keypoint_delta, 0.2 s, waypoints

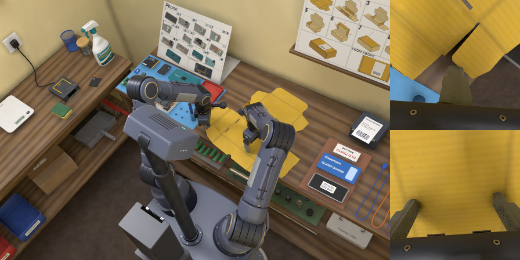R 46 1496 955, 0 100 0, 73 0 68, 100. L -168 1472 1053, -1 100 1, -12 1 -99, 0. Base. Camera 1511, -12 81 57, 99 15 0

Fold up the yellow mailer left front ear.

R500510500496499498503499503 L516486484504499494508500493 B500500500
